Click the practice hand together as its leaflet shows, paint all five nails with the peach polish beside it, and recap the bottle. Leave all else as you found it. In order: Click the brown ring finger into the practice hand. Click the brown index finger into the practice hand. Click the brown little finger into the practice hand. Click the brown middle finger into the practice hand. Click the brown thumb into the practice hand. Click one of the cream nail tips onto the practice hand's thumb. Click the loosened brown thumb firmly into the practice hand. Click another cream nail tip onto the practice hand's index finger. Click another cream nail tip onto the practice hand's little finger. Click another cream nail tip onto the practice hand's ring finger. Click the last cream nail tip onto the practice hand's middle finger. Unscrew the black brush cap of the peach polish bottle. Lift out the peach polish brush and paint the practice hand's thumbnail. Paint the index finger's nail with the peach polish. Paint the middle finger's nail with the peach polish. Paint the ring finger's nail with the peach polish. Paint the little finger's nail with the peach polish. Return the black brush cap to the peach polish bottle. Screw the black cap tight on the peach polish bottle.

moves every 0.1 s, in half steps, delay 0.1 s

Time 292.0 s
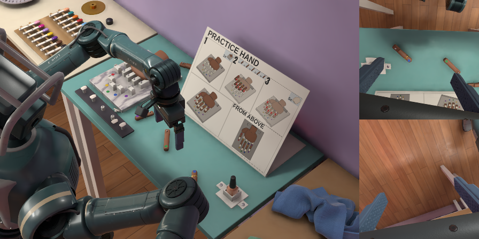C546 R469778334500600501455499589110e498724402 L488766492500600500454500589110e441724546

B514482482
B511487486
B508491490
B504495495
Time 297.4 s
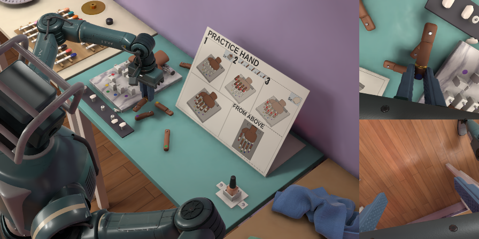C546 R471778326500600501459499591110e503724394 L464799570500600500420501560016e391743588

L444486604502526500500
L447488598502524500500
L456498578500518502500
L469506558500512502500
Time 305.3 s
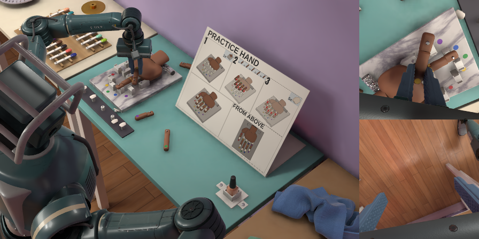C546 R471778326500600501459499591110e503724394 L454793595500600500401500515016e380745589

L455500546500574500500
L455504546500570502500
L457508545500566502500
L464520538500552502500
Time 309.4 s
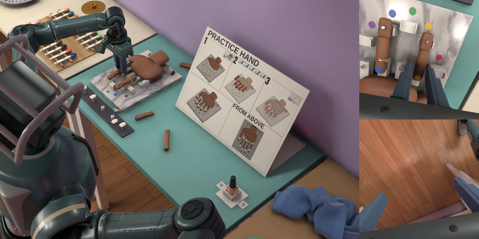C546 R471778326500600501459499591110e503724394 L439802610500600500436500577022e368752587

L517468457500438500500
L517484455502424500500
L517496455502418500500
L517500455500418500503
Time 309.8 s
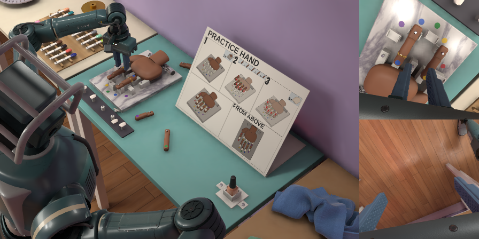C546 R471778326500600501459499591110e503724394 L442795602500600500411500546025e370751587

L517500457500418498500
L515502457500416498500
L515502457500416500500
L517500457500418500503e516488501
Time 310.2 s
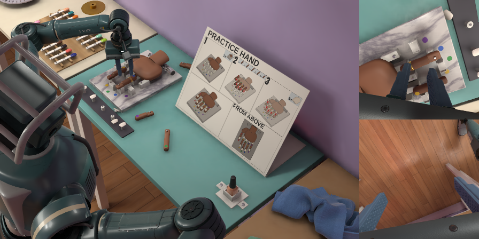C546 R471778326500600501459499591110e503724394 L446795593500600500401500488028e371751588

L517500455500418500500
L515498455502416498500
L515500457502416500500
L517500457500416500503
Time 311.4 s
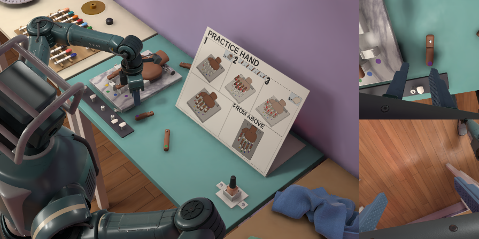C546 R471778326500600501459499591110e503724394 L456802563500600500534500406034e387747589

L507524483500478498500
L501510494
hold
hold
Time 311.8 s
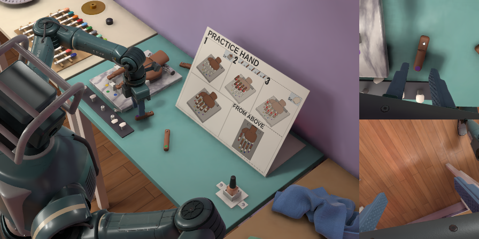C546 R471778326500600501459499591110e503724394 L457806560500600500547500412034e388747589

L502514502500502500497
L504528501
L504536501
L502532502
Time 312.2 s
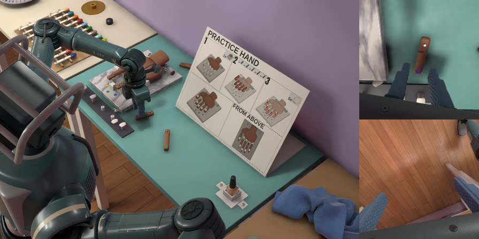C546 R471778326500600501459499591110e503724394 L458809560500600500546500411031e389748589

L500528500e506500499
L500520500500502500477
L500508500
L498502500500500500500
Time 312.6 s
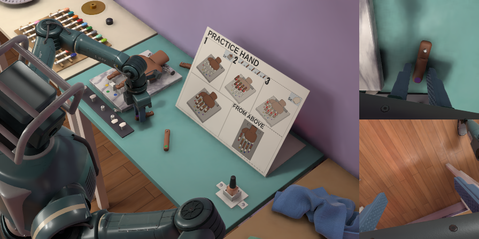C546 R471778326500600501459499591110e503724394 L458815560500600500546500411022e390749589

hold
L500498500
L500484500
L500468502500504500500
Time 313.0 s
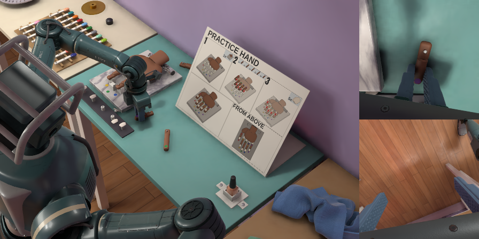C546 R471778326500600501459499591110e503724394 L458815560500600500546500411015e389749589

L499462508500524500500
L499468518500546500500
L500478526500564500500
L499486531500574502500
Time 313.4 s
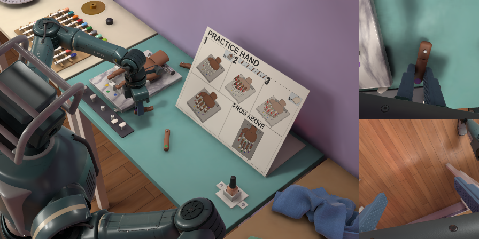C546 R471778326500600501459499591110e503724394 L458809562500600500530500405015e388748589

L499490531500578502500
L497488531500580500500
L497488531500580500500e486498500
L497488531500580500500e490496500
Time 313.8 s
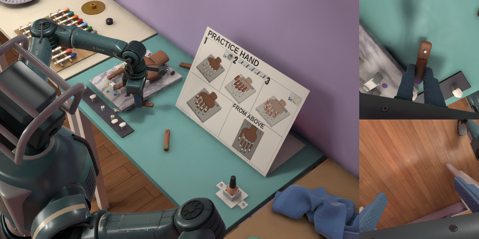C546 R471778326500600501459499591110e503724394 L457806568500600500476500403015e385748589

L499488531500580500500e492498499
L499490531500580502500e492500499
L497488533500580502500e494500499
L499486531498582500500e494496499
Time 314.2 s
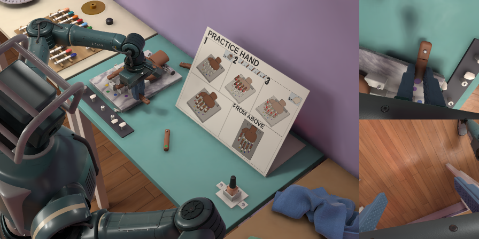C546 R471778326500600501459499591110e503724394 L457804575500600500427500431015e383748589

L497488531498580500500e492498499
L497488531500580500500
L499488531500580500500
L499488531500580500500
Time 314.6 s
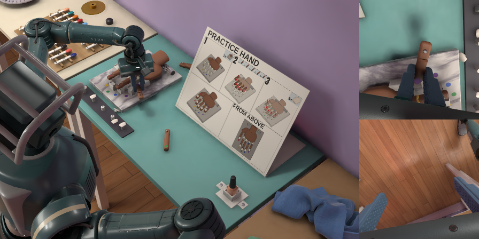C546 R471778326500600501459499591110e503724394 L456801581500600500402500482015e382748589

L497490531500580502500
L497488531500580502500
L499488531500578500500
L498490529500574500500
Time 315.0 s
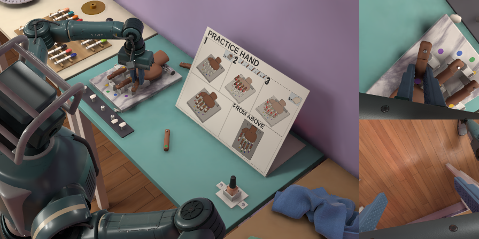C546 R471778326500600501459499591110e503724394 L456798588500600500408500539015e381748589

L498500523500560500500
L499510516500544502500
L500516510500526500500
L501516504500510500500
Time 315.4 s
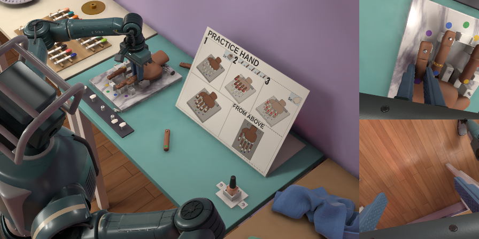C546 R471778326500600501459499591110e503724394 L456798593500600500433500574015e381749589

hold
L500504500
hold
hold
L500510498e502494500
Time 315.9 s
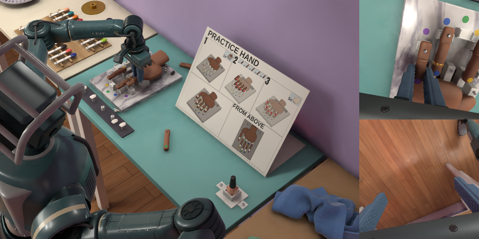C546 R471778326500600501459499591110e503724394 L456800593500600500436500577015e381750589

L498518498498500500500
L498520498
L498516500
L500516500
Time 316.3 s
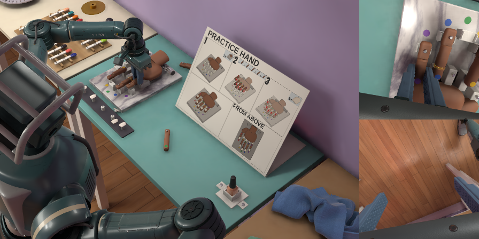C546 R471778326500600501459499591110e503724394 L456803593500600499436500577015e381749589

L500516500
L500516500
L500520500
L500526500
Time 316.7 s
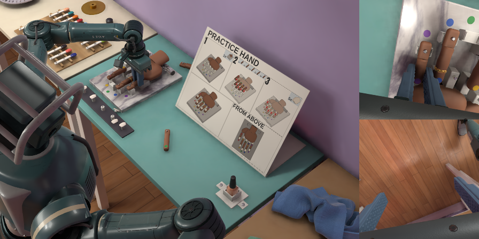C546 R471778326500600501459499591110e503724394 L456805593500600500436500577015e381750589

L498530498
L498534498
hold
L498518498
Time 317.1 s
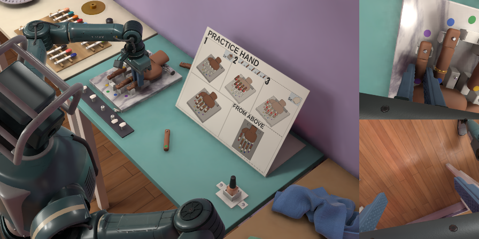C546 R471779325500600501459499591110e503724394 L456805593501600500436501577015e380750589

L498502500
L500498498
hold
L500496498
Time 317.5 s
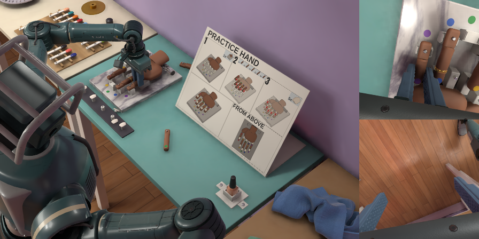C546 R471778326500600501460499591110e503724394 L456805593501600500436501577015e380750589

hold
L500496498500502502510
L500496498500502502507
L500498500
hold
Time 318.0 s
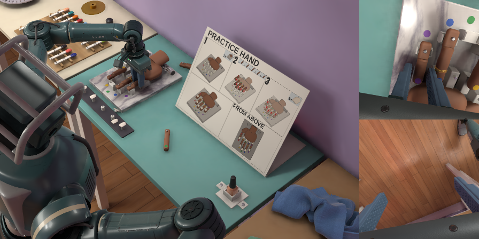C546 R471778326500600501459499591110e503724394 L456805593500600500437500578023e380750589

L498498500
L500482500
L502466498500496500500
L506466489500476500500
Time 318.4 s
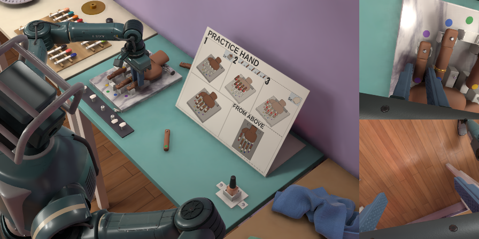C546 R471778326500600501459499591110e503724394 L455803593500600500437500578022e381750589

L510480476500452500500
L515494465500434500500
L516502459500424500503e514490500
L518506459500420500500
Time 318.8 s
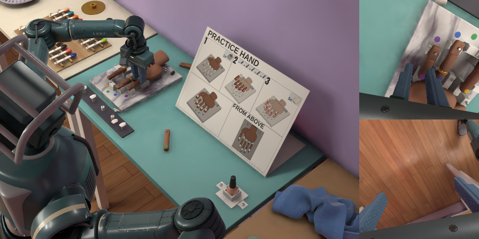C546 R471778326500600501459499591110e503724394 L457799589500600500417500556022e383748589

L520506458500420500500
L518506459500420500500
L518506459502420500500
L518506459502418500500
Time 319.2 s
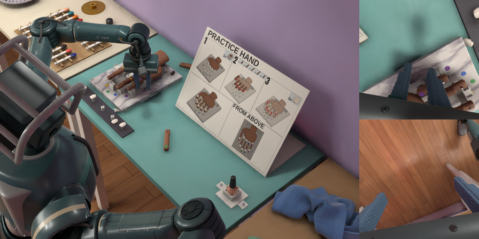C546 R471778326500600501459499591110e503724394 L461800580500600499400500502025e387747589

L517506457500420498503e522492499
L517506457500420498500e520490499
L518506459500420500500e524490498
L518508459500418500500e530488495
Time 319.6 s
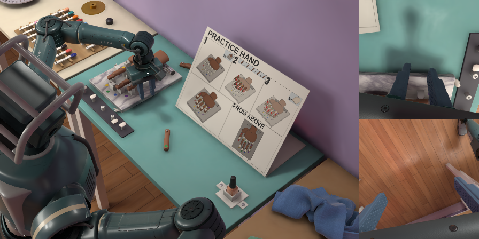C546 R471778326500600500459499591110e503724394 L465801570500600500419500441028e393745589

L518506459500418500500e528490496
L518504459502420500500
L518506459502420498503
L518508459500420498500
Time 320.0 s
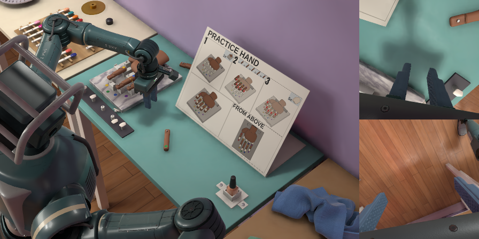C546 R471778326500600501459499591110e503724394 L468802562500600500458500409028e398744588

L517506457500418500500
L517506457500418500500e535488490
L518506459500420500500e537486488
L518504459500420500500e535488488
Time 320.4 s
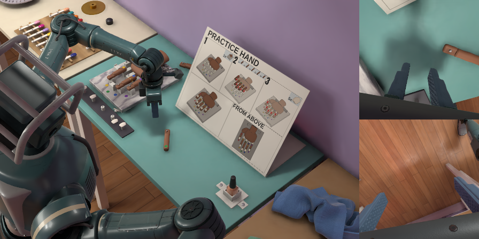C546 R471778326500600501459499591110e503724394 L472804552500600500522500403031e406741585

L518506459500418500503e535490488
L518506459500418500500
L518506459500420500500
L517506457500420498500
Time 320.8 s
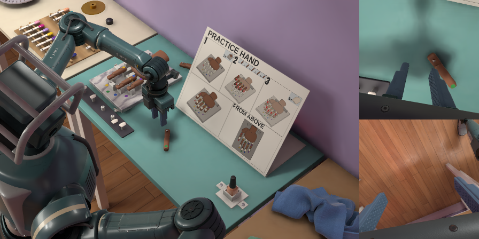C546 R471778326500600500459499591110e503724394 L475805545500600500567500426034e412740583

L518506459502420500500
L516506461502426500500
L515506465500434500500e530488483
L510504474500450498500
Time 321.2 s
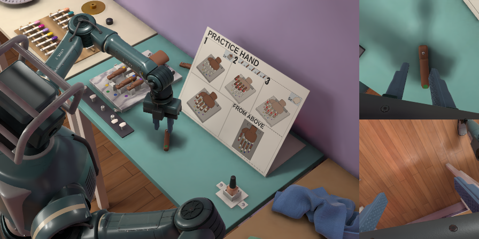C546 R471778326500600500459499591110e503724394 L479806536500600501596501473034e420739580

L508500485500466500500
L503502491500482500500
hold
hold
